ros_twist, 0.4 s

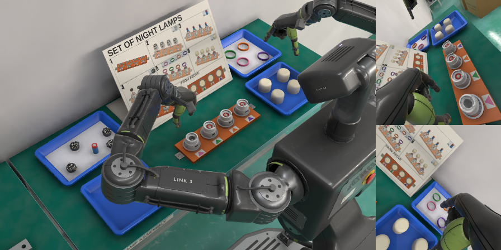R 432 -308 171, -1 0 -100, 98 18 -1, 72, tips 15 -12 123, 15 106 124, 6 43 74, -10 40 66, -21 39 60. L 443 105 101, 0 1 -100, -20 98 1, 30, tips 15 -16 124, 15 -78 125, 6 -44 73, -10 -41 63, -21 -39 58. Base. Camera -256 712 1106, 50 -44 -75, -66 -75 0

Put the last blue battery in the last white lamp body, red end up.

right_twist: {linear: {x: 0.000, y: 0.000, z: 0.000}, angular: {x: 0.00, y: 0.00, z: 0.00}}
right_gripper: {position: 0.072}
right_thumb: {thumb_x: 0.000, thumb_y: 0.000, thumb_z: 0.000}
right_index: {index_x: 0.000, index_y: 0.000, index_z: 0.000}
right_middle: {middle_x: 0.000, middle_y: 0.000, middle_z: 0.000}
right_ring: {ring_x: 0.000, ring_y: 0.000, ring_z: 0.000}
right_little: {little_x: 0.000, little_y: 0.000, little_z: 0.000}
left_twist: {linear: {x: 0.116, y: 0.200, z: -0.001}, angular: {x: -0.01, y: 0.00, z: 0.05}}
left_gripper: {position: 0.030}
left_thumb: {thumb_x: 0.000, thumb_y: 0.000, thumb_z: 0.000}
left_index: {index_x: 0.000, index_y: 0.000, index_z: 0.000}
left_middle: {middle_x: 0.000, middle_y: 0.000, middle_z: 0.000}
left_ring: {ring_x: 0.000, ring_y: 0.001, ring_z: 0.003}
left_little: {little_x: -0.001, little_y: 0.001, little_z: 0.003}
cmd_vel: {linear: {x: 0.000, y: 0.000}, angular: {z: 0.000}}
